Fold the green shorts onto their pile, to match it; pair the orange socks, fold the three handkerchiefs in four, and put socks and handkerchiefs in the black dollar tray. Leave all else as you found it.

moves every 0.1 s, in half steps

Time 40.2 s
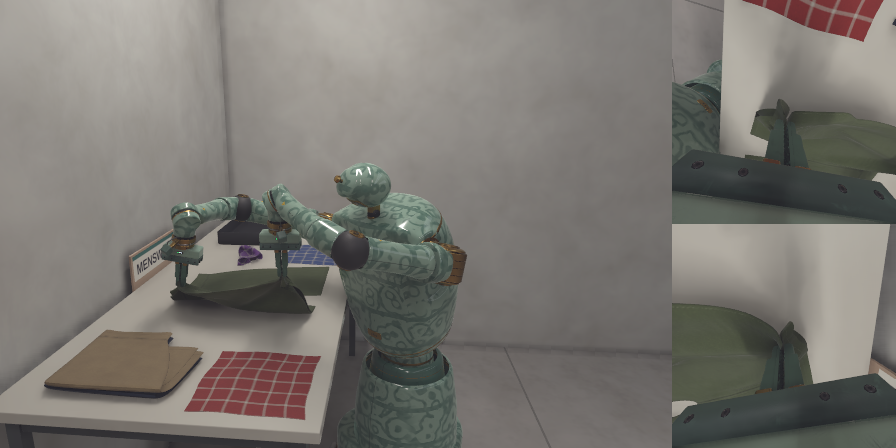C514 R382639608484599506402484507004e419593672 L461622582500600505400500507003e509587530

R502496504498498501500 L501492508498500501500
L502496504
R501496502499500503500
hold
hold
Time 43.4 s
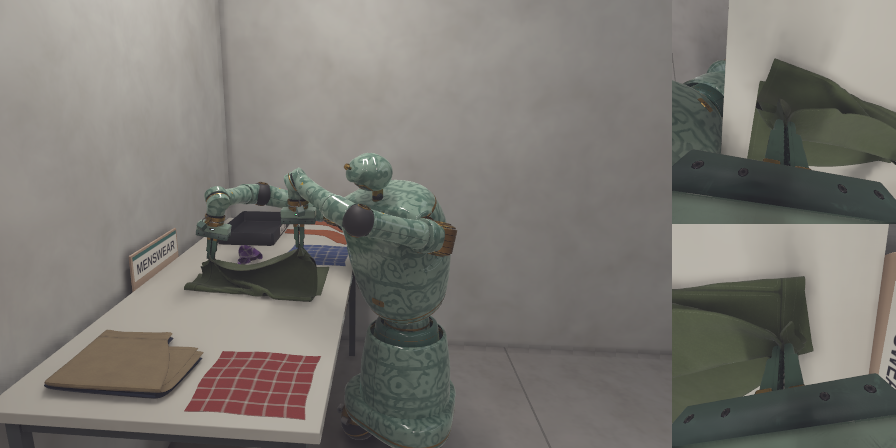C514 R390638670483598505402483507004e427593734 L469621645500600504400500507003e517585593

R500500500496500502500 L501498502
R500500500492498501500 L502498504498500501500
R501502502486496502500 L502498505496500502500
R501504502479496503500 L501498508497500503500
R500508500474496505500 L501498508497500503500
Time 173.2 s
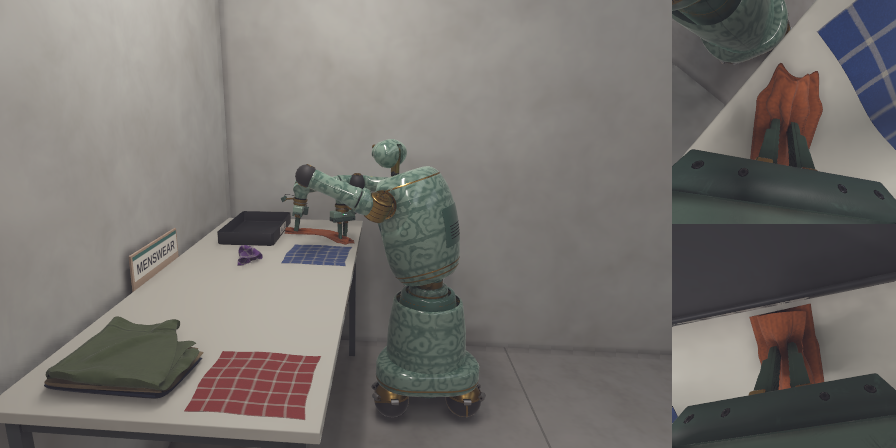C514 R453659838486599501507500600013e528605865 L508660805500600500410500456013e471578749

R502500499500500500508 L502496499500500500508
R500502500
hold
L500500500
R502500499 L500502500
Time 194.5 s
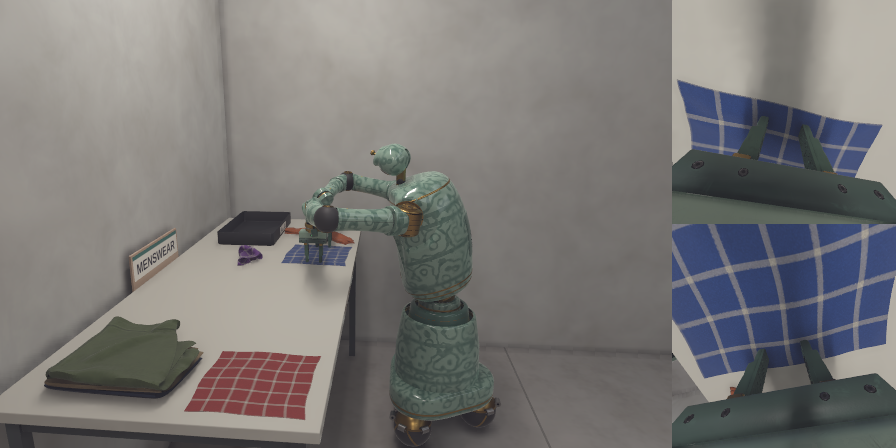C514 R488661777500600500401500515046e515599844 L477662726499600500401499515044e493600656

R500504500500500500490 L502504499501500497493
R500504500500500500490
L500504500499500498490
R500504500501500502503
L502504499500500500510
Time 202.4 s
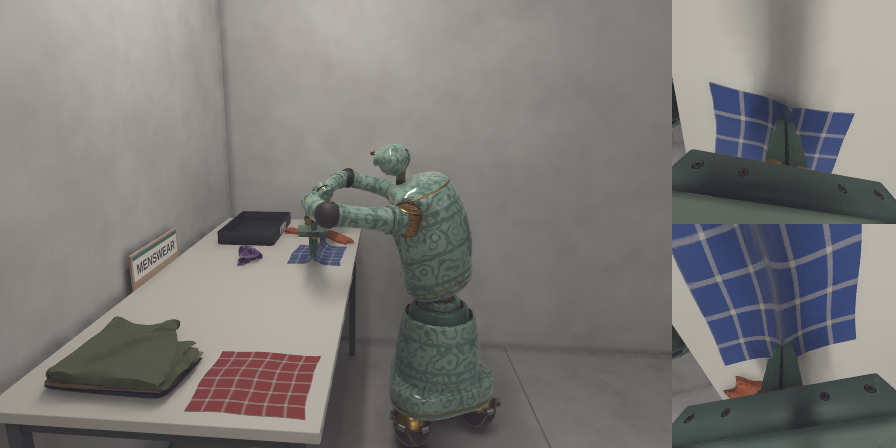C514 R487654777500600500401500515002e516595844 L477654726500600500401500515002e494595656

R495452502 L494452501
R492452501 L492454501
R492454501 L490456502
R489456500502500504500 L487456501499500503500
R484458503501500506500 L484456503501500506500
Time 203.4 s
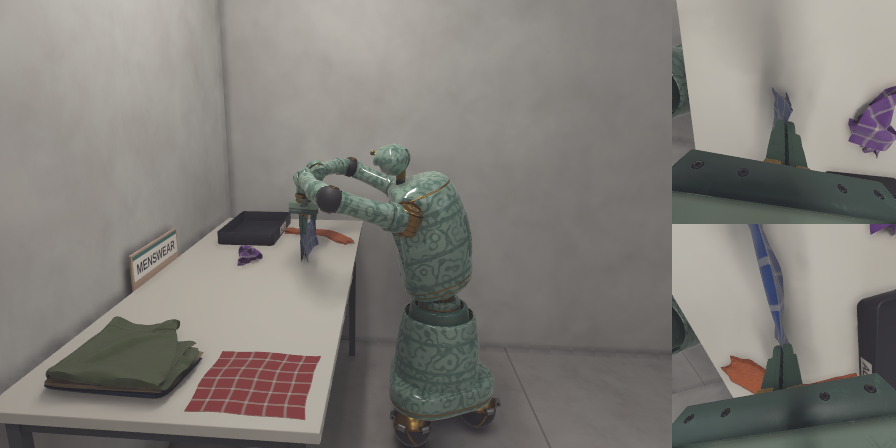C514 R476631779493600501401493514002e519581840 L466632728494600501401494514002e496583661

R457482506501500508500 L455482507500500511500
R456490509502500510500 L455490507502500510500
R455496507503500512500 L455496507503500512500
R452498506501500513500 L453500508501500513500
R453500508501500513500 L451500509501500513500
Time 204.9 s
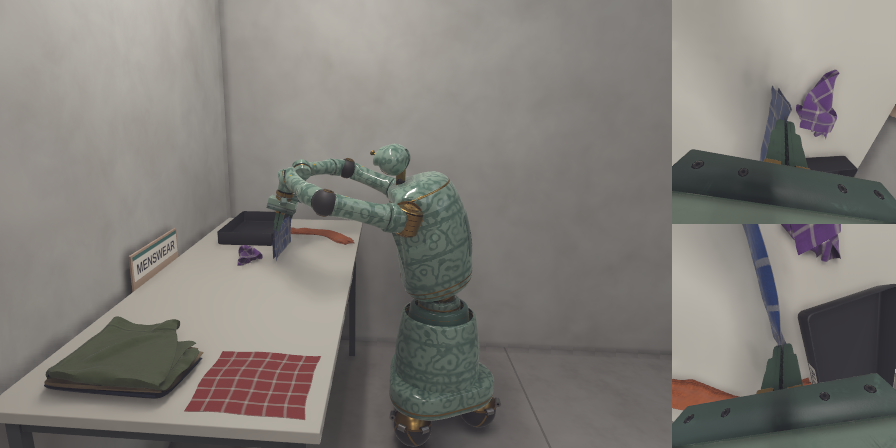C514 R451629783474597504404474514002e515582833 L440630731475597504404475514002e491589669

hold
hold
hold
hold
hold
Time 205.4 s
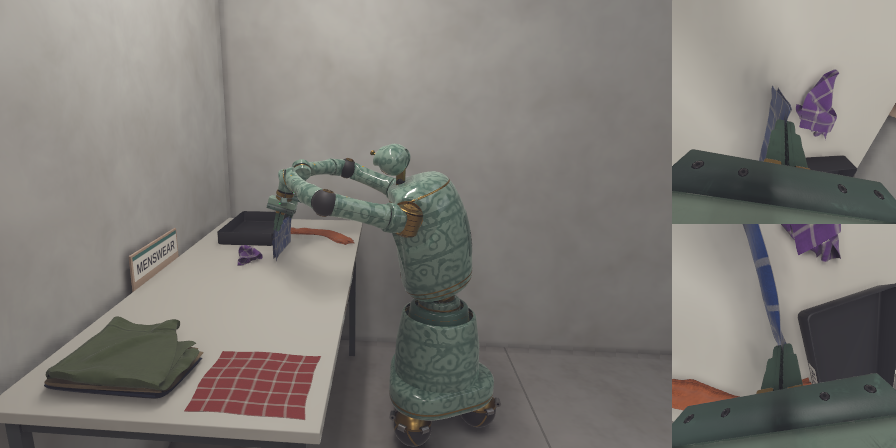C514 R451629783474597504404474514002e515582833 L440630731475597504404475514002e491589669

hold
hold
hold
hold
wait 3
R502502499 L502500499
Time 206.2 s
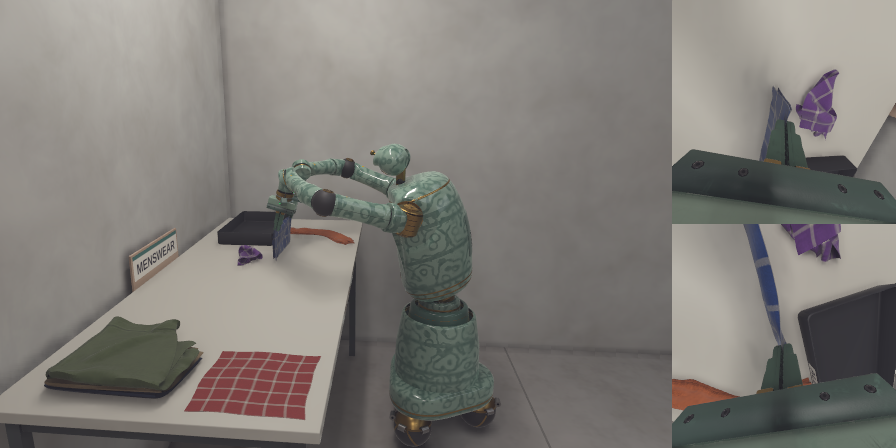C514 R451629783474597504404474514002e515582833 L440630731475597504404475514002e491589669

R504504500499500503500 L504504500
R506508499 L506508499501502502500
R508510499500500504500 L510510498500502504500
R512514497502500505500 L514514498501500506500
R516518497501502506500 L516518497501500506500
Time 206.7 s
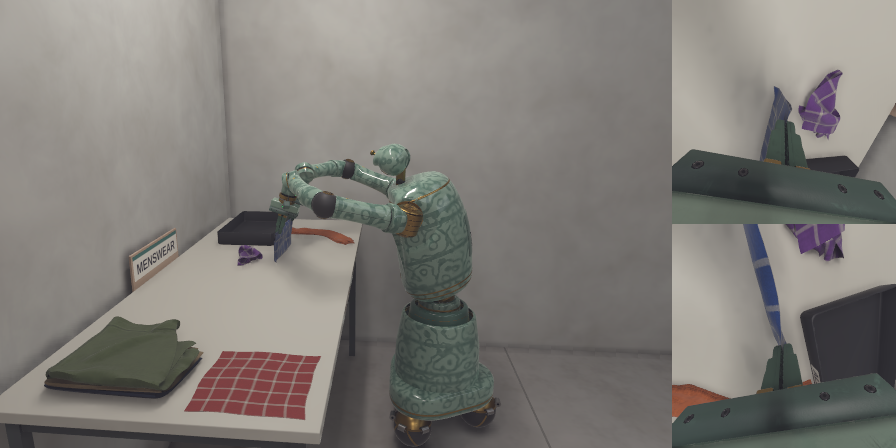C514 R452632782471596504405470514002e515584835 L442633731471596504405471514002e491590667

R519520498501502506500 L519520498501502506500
R523522496501500506500 L523520498503500507500
R524520496501500508500 L524518496501500508500
R526516495501500508500 L526516495501500508500
R527514497501500508500 L527516497501500508500
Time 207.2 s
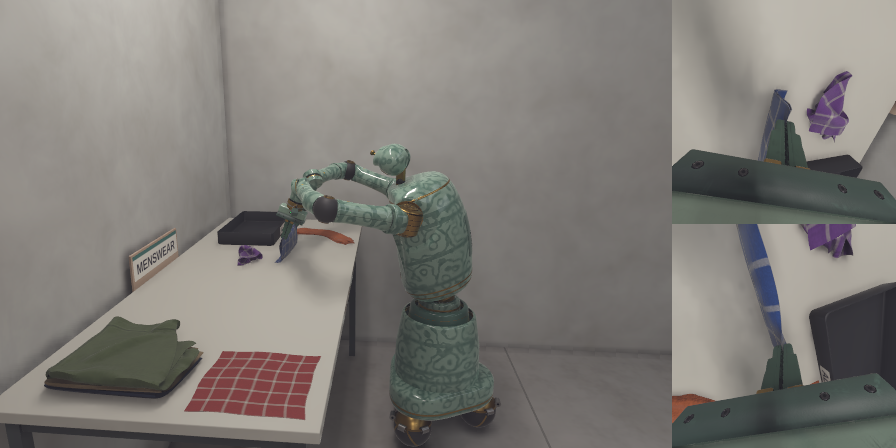C514 R458638782464593505408464514002e517586840 L448638730465593505408464514002e493593661

R529514496501500508500 L529516496501500508500
R529514496501500508500 L529514496501500508500
R529514496501500508500 L529514496501500508500
R527516497501500508500 L528516494501500508500
R526518495501500506500 L526518495501500508500
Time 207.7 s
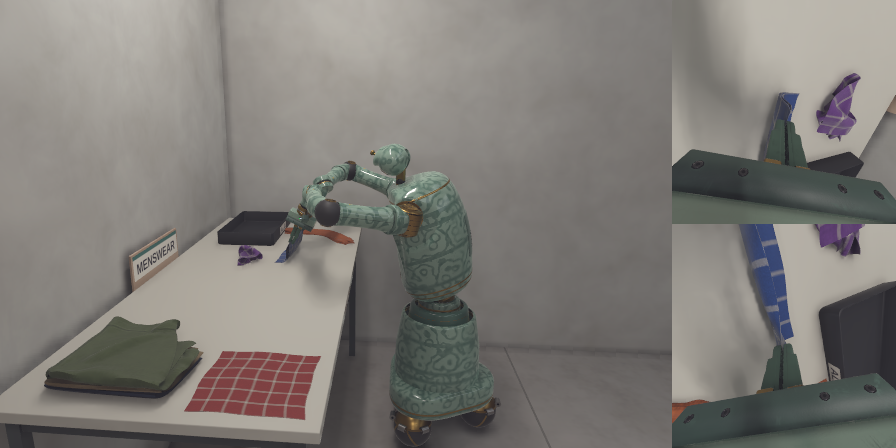C514 R465642781457590506411456514002e518587843 L455643729457590507411457513002e494594656

R528518494501500506500 L526518495501500506500
R527518497501500506500 L527518497501500506500
R527518497501500506500 L525518497501500506500
R524520496501500506500 L524518496501500506500
R524520496501500508500 L526518495501500506500
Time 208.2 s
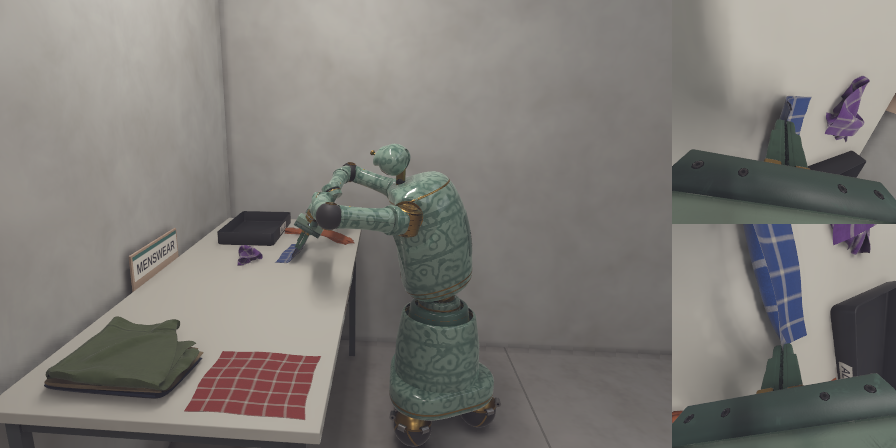C514 R472648780451587507414451513002e518589845 L461648728452587507414451513002e495597653

R527518497501500508500 L526518495501502508500
R527518497501500506500 L525518497501502508500
R526518495501500506500 L524520496501500506500
R524520496501500508500 L524520496501500506500
R526518495501500508500 L526518495501500508500
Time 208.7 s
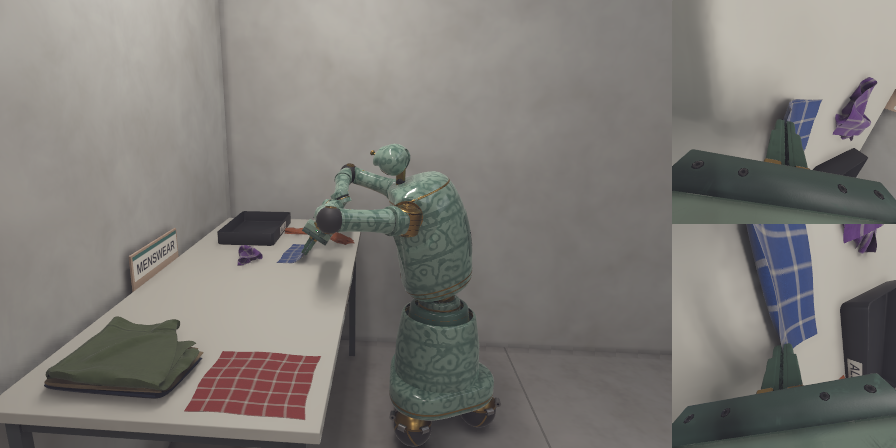C514 R478653779445583508418444513002e518590845 L468653727446584509417445513002e496599651

R527518497502500510500 L527516497502500510500
R525518497502500510500 L527518497502500510500
R523516496501500508500 L523518496500500511500
R522514495501500508500 L520514495500500509500
R518512496501500508500 L518510496501500506500
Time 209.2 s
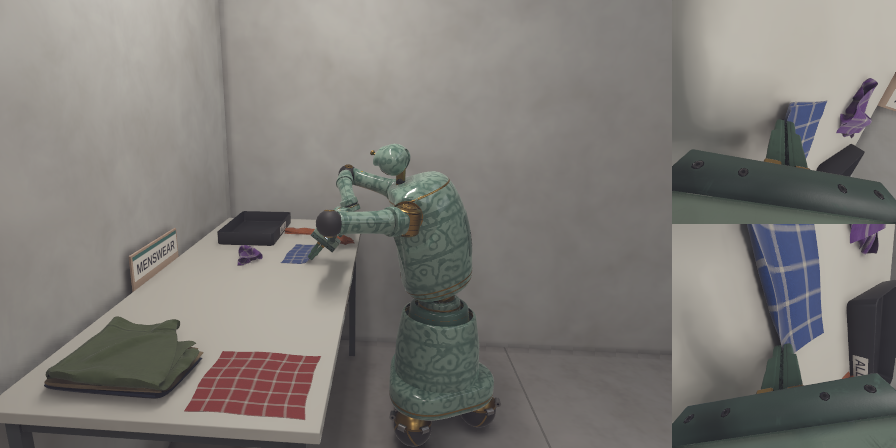C514 R484657778438578509423438512002e516591842 L473658726439578509423438512002e495602651

R514508498501500506500 L514508498502500505500
R510506498502500504500e496488486 L511506500
Re499482487 L506504499499500503500
R503500501
hold
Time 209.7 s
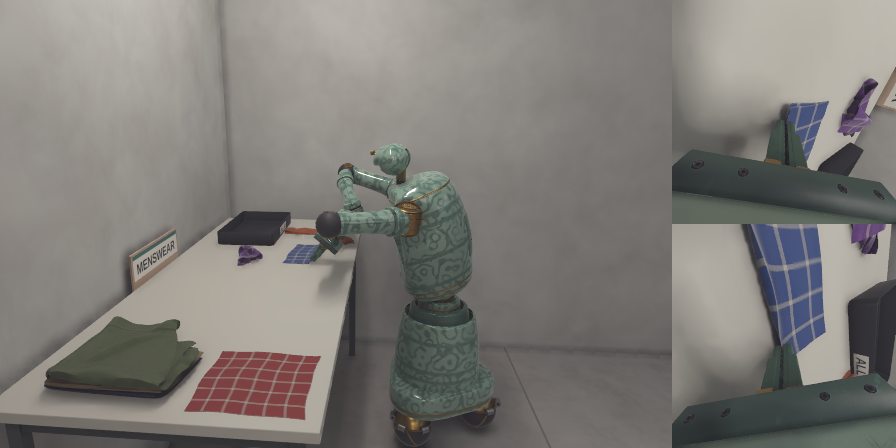C514 R486659778437577510424436512002e515589839 L475659726437577510424436512002e495604652

hold
hold
R502494499500500500515 L500494500501500502515
R502492499 L500492500
hold
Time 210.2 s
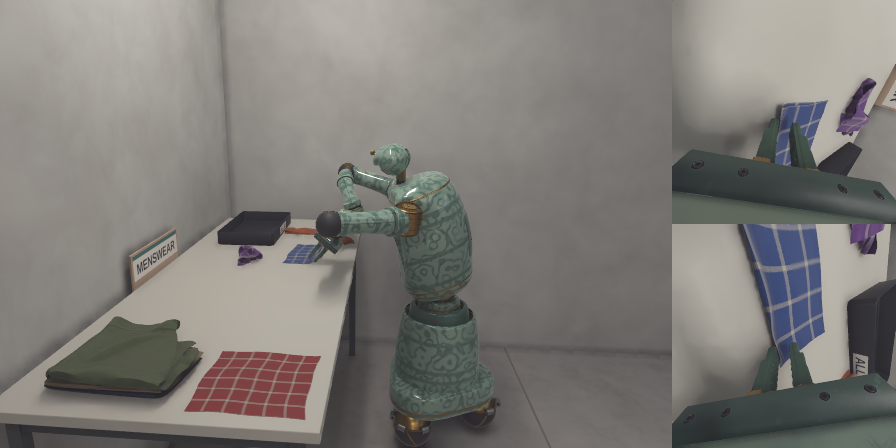C514 R486658777437577510424436512017e516589839 L475658726436576510424436512017e495603651

hold
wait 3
R506498499499500498500 L508498499500500496500
R514498498499500494500 L514498498499500492500
R524498496499500487500 L524498496499498487500
R531496495496500482505 L531496497496498482505
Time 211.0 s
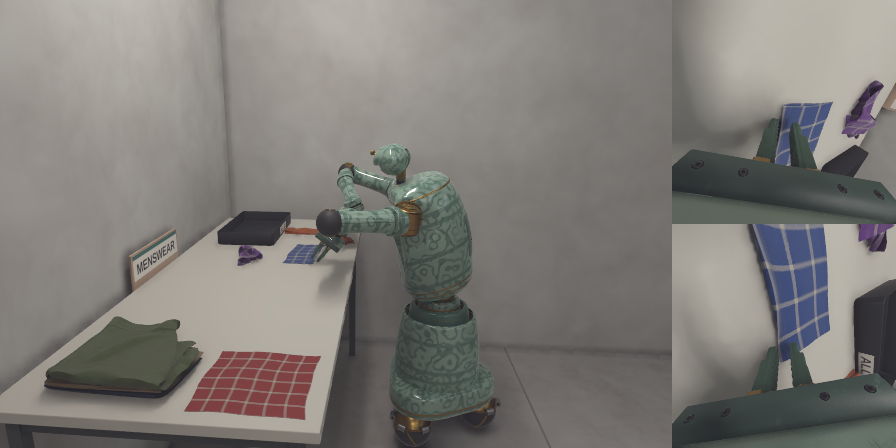C514 R489658777442581509420441512017e516589840 L479658725442581509420441512017e495602651

R529484496496500476500 L529486496495498474500
R523472498496500471506 L523472496495500469506
R516456497495500469500 L518456496495500469500
R512446497495502469503 L514446498496500471500
R510452498494510476500 L508448499496500477500
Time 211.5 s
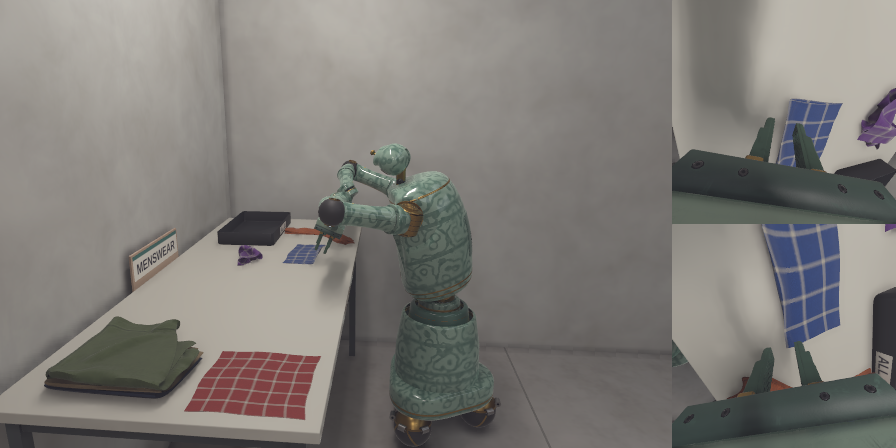C514 R494648776465593506408464515030e519586845 L484648725465593506408464514027e497592650

R505466498493520485500 L505458496498502486503
R503476497493528490500 L501464493498502490500
R503478492494530492504 L502466490499502492500
R503478492494530492500 L501468487499502492500
R502480490494528492500 L502470484497504493500
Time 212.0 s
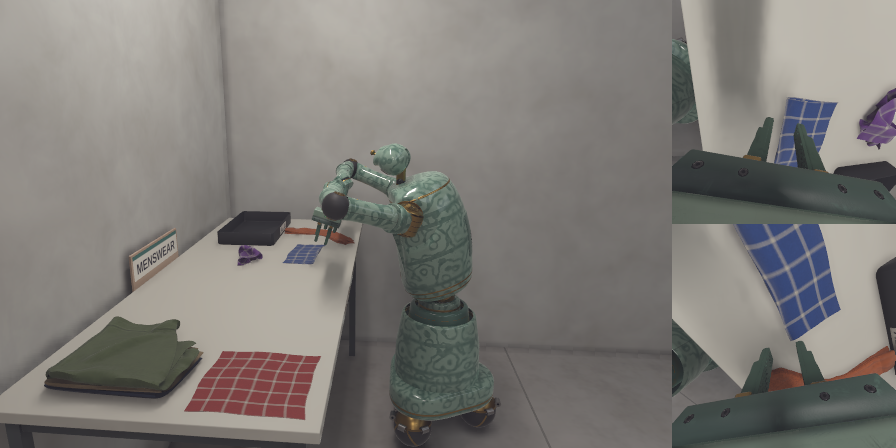C514 R495642775475597507412474540034e519584843 L484639722474596505405473516030e500587648

R501482487494528492500 L500470480497504493500
R502484486494530492504 L501470478499502492504
R501484482491530491500 L499472474499502494500
R500484480491528491500 L498476472499502494500
R500486480494528492500 L497478469499502492500
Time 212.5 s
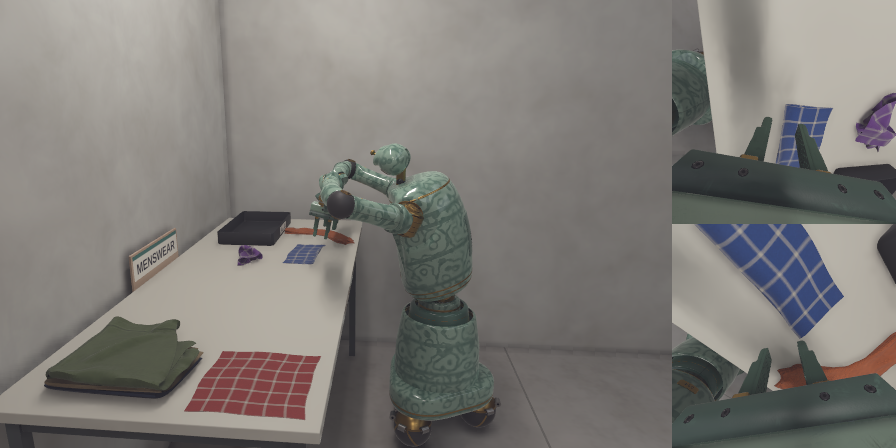C514 R495637770485599506424485563038e517584839 L484632716480598504404480519034e505585643

R501488478494530492504 L496478467499502492500
R500490476494530492500 L497480464497504493500
R497490475494528492500 L496484462497504493504
R496492471494528492500 L494488459499502492500
R498496470493528490503 L494490457499502492500
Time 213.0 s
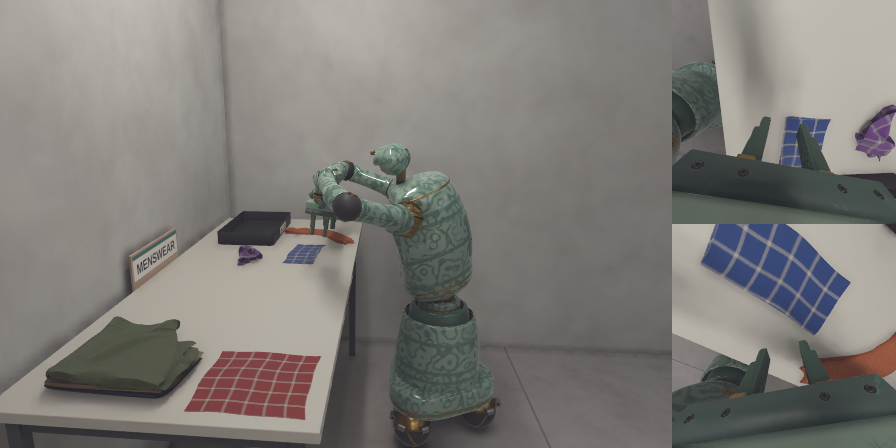C514 R494635763495600503443494582045e514585833 L482628705488599503403487522038e510585637

R497496473494526492500 L493492459498502495500
R496496477495522494500 L493494466498502495500
R499498483497514497500 L496496476
R500500489497508499500 L497498484499500498500
R500500496497504499500
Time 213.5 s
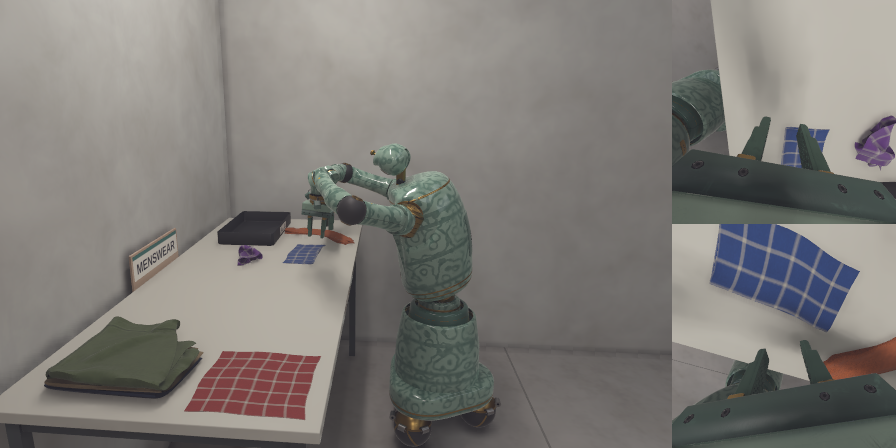C514 R493635759499600500456500590045e512587829 L481627698492600502403491524038e513587632

hold
hold
hold
R502498499
B501500500
B504500500
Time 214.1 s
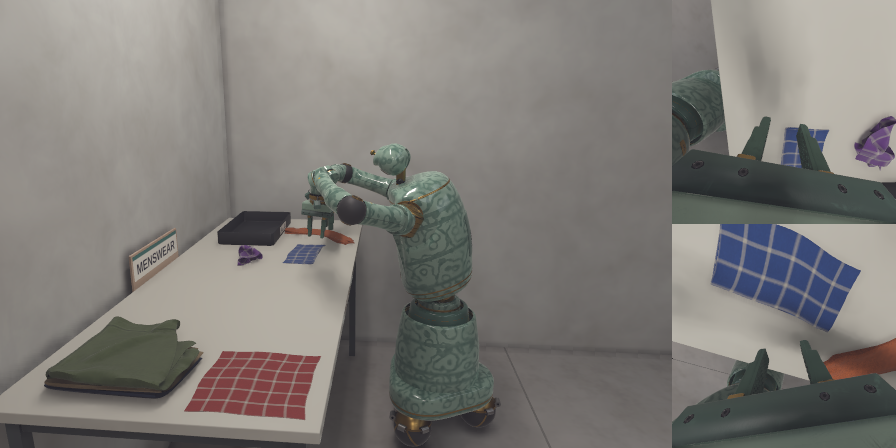C514 R493635759500600500456500590045e512588829 L481627698491600502403491524038e513587632

B507499499
L500500500 B510499499
B512499499
B514499499
B516498498
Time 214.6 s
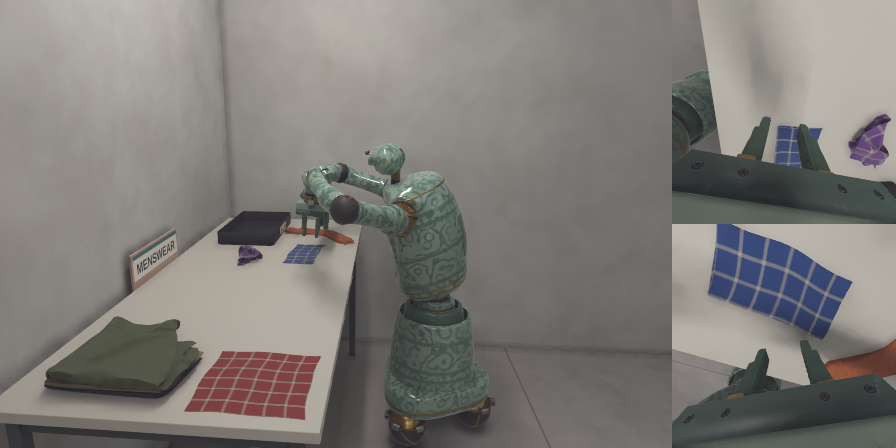C514 R487635760500600500456500590045e507588831 L475627700491600502403491524038e507587634

B517498498
B518498498
B519498498
B520498498
B520498498
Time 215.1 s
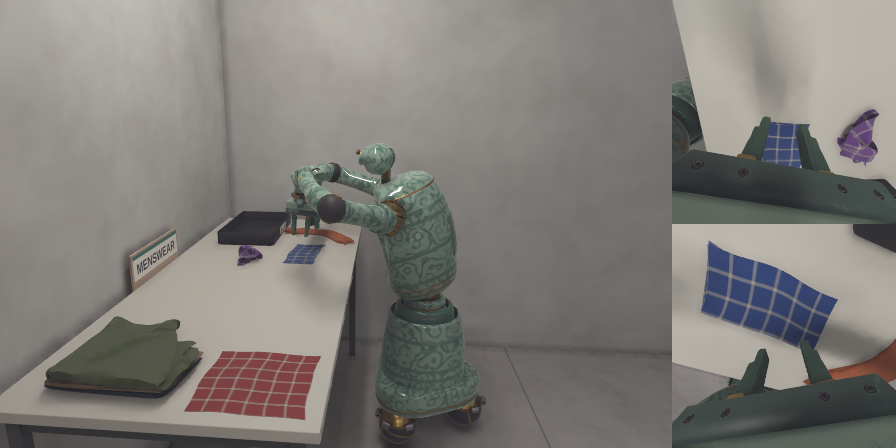C514 R478635764500600500457500590045e498588834 L465627704492600502403491525038e497587637

B519499498
B518499498
B517498498
B515498498
B513499499
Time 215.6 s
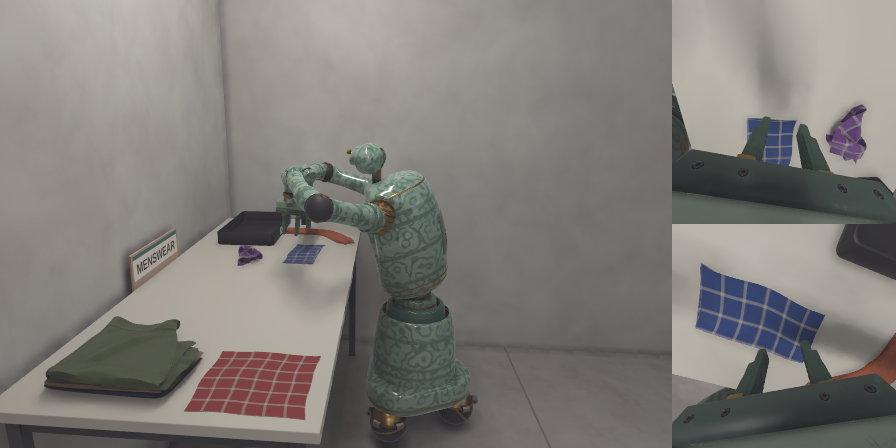C514 R469635767500600500458500591045e489588837 L455627707492600502404491525038e487587640

R502498499 B511499499
B509499499
B506500499
hold
hold
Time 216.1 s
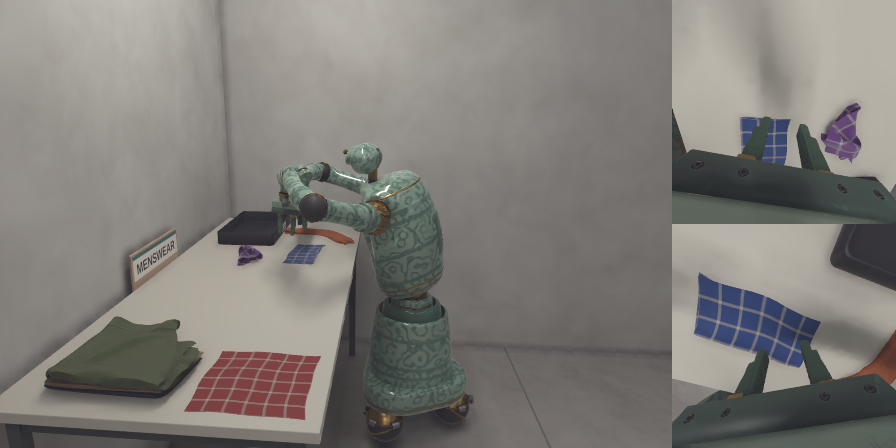C514 R466635768500600500458500591045e486588838 L452627708492600502404491526038e483587641

hold
hold
hold
hold
R501502497500502500500
R502508495501506502500
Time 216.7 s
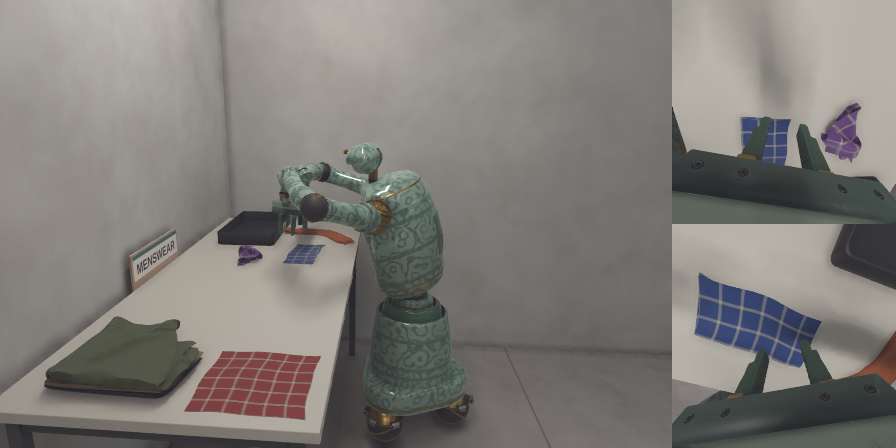C514 R466635768500600500459500591045e486588838 L452627708492600502404491526038e483587641

R504516489499510503500
R505522487499516503500
R505530482500520504500
R505536478499524507500
R506538475499528507500
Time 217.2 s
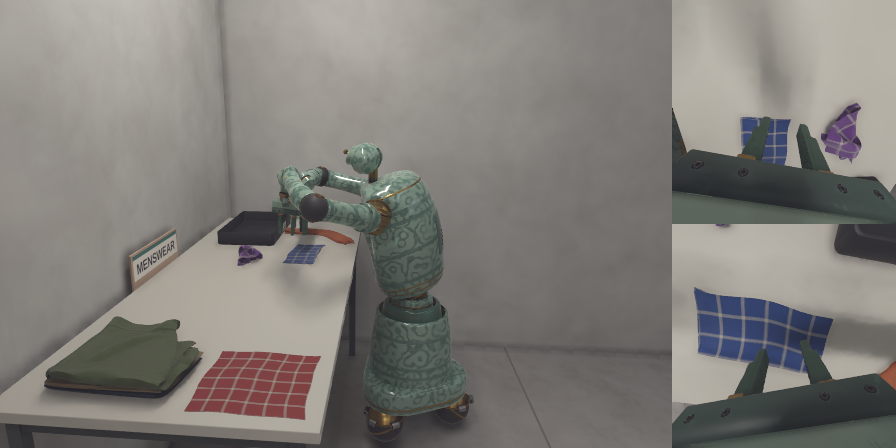C514 R467643763495600499475499597045e484592835 L452627708492600502404491526038e483587641

R506540475499528507500
R506540475499528507500
R506540475499528507500
R506538475498526505500
R507538477498524505500
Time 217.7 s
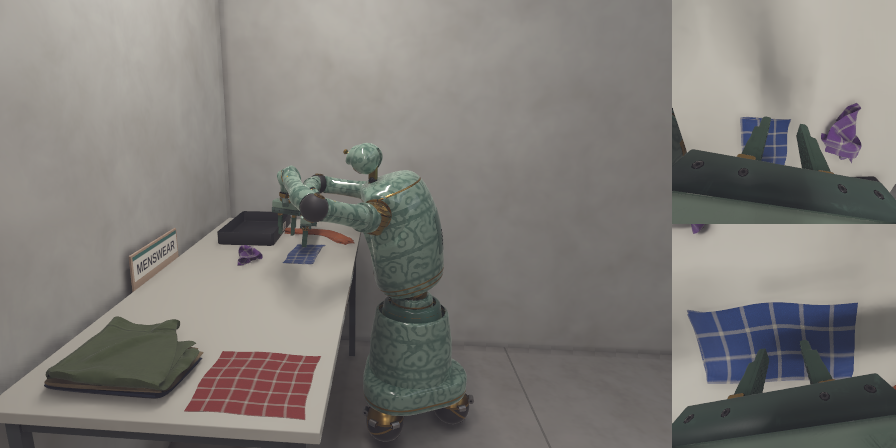C514 R468654757489599500501500600045e481600830 L452627708492600502404491526038e483587641

R506532480501522506500
R504526485500518504500
R504516489499512503500
R502510495499508503500
R501504497
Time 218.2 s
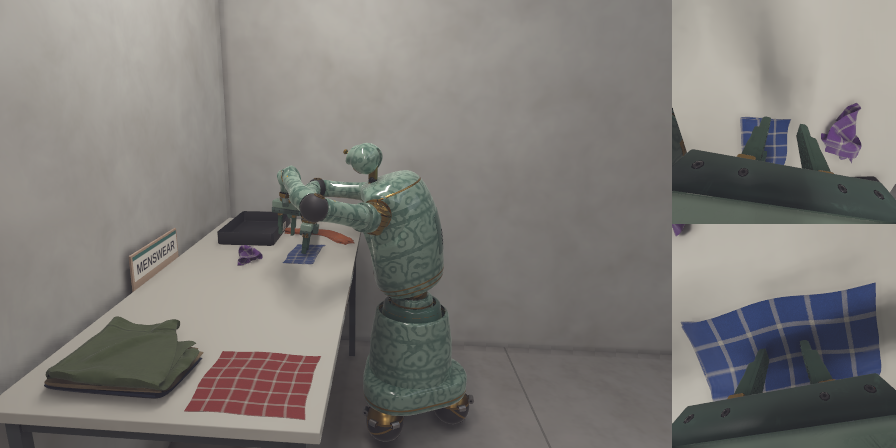C514 R469659754486599502514500599045e480604825 L452627708492600502404491526038e483587641

hold
R502500499500500500500
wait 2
R500500500
R500502500
R500504500
R503504501
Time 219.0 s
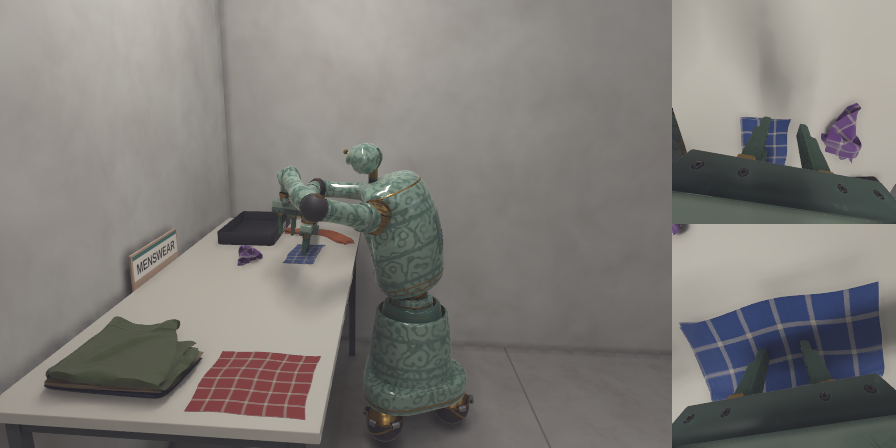C514 R469660753486599502514500599045e480605825 L452627708492600502404491526038e483587641

R503504501
R500502500
R500502500
R500504500
R500504500
hold
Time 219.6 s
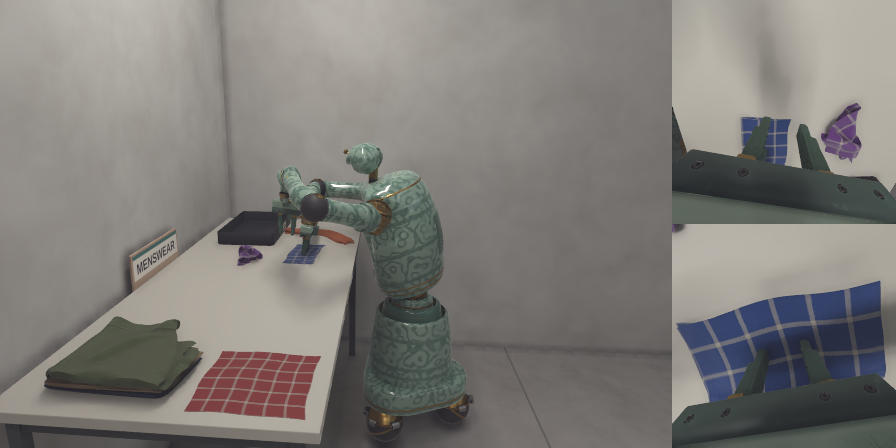C514 R469661754486599502514500599045e480605825 L452627708492600502404491526038e483587641

hold
R500504500500500500492
hold
hold
hold
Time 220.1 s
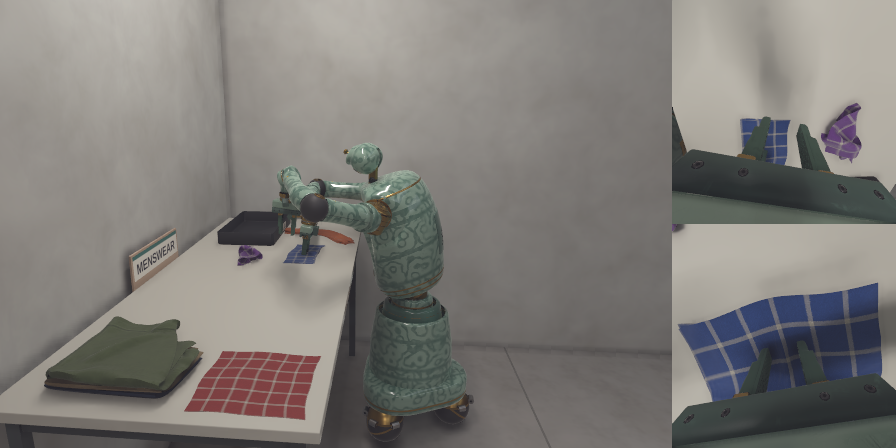C514 R469661754486599502514500599037e480605825 L452627708492600502404491526038e483587641

R500504500500500500494
hold
hold
R500502500
R500502500498500501492
hold
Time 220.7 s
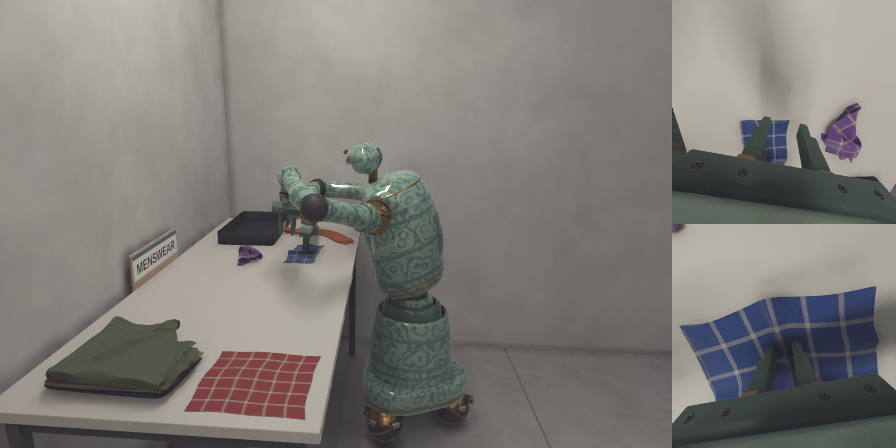C514 R468661754486599502514500599024e480605825 L452627708492600502404491526038e483587641

hold
R500504500
R502504499500500500494
hold
hold
hold
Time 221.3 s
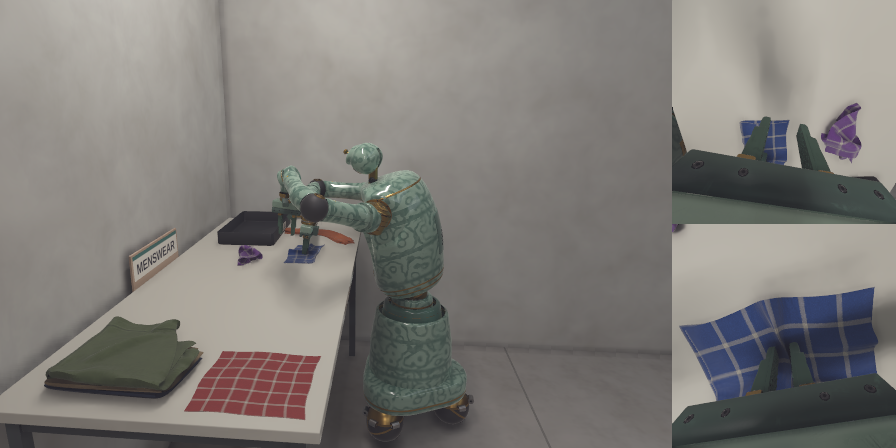C514 R468661754486599502514500599018e480605825 L452627708492600502404491526038e483587641

R500504500500500500493
hold
hold
hold
R500502500500500500496
hold
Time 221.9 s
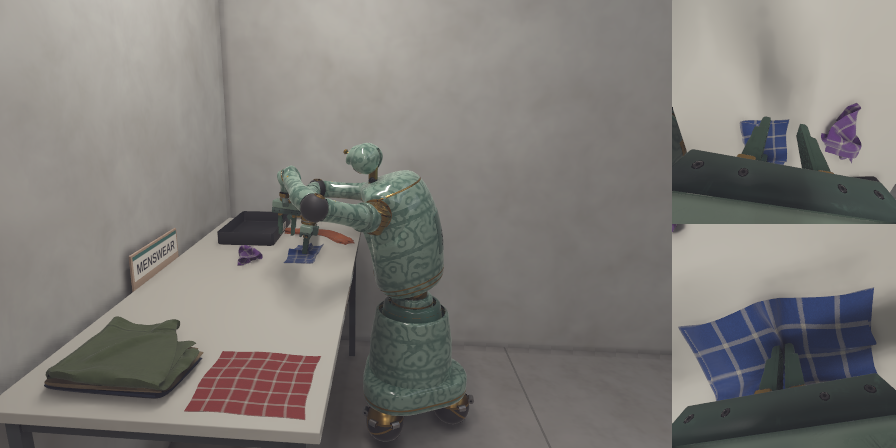C514 R468661754486599502514500599006e480605825 L452627708492600502404491526038e483587641

R502504499500500500503
hold
R500504500500500500495
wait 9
R500498500
R501496502
R502488499
